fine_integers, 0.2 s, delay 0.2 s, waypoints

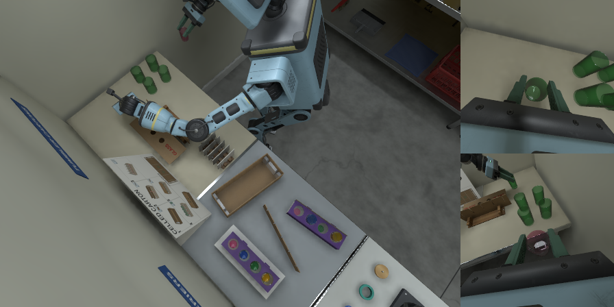R 534 -41 1011, 51 61 -61, 77 -64 0, 43. L 731 359 919, 60 -38 -70, -53 -85 0, 42. Base. Camera 65 859 2054, 8 -31 -95, -97 -24 0
53438,-4080,101068,-22839,-10681,-11316,4273,73066,35864,91865,26110,-7438,10883,4208,0,0,0

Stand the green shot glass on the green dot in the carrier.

55381,-6066,101668,-22246,-11434,-11011,3490,68705,32705,99865,26142,-7420,10911,3655,-14,-1,-11
